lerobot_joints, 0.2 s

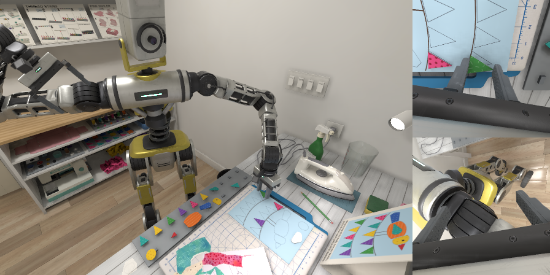R joints 137 96 -72 134 -16 105 -139, 127 -242 1264, -8 55 -83, 48 -71 -52, 110. L joints 7 71 -35 104 63 -70 -51, 326 398 807, -1 0 -100, -97 -23 1, 39. Torso joints 476. Base. Camera 832 -7 1489, -81 24 -54, 29 96 -2
{"right_j1.pos": 137.0, "right_j2.pos": 95.9, "right_j3.pos": -72.4, "right_j4.pos": 134.3, "right_j5.pos": -16.0, "right_j6.pos": 105.4, "right_j7.pos": -138.9, "right_grip.pos": 100, "left_j1.pos": 6.6, "left_j2.pos": 70.6, "left_j3.pos": -34.5, "left_j4.pos": 103.9, "left_j5.pos": 63.4, "left_j6.pos": -70.2, "left_j7.pos": -50.9, "left_grip.pos": 36, "t1.pos": 476.4, "forward.pos": 0.0, "left.pos": 0.0, "turn_left.pos": 0.0}

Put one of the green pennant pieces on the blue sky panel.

{"right_j1.pos": 136.9, "right_j2.pos": 95.8, "right_j3.pos": -72.4, "right_j4.pos": 134.3, "right_j5.pos": -16.0, "right_j6.pos": 105.4, "right_j7.pos": -138.9, "right_grip.pos": 100, "left_j1.pos": 6.4, "left_j2.pos": 70.7, "left_j3.pos": -34.6, "left_j4.pos": 103.9, "left_j5.pos": 63.2, "left_j6.pos": -69.7, "left_j7.pos": -51.0, "left_grip.pos": 30, "t1.pos": 476.4, "forward.pos": 0.0, "left.pos": 0.0, "turn_left.pos": 0.0}
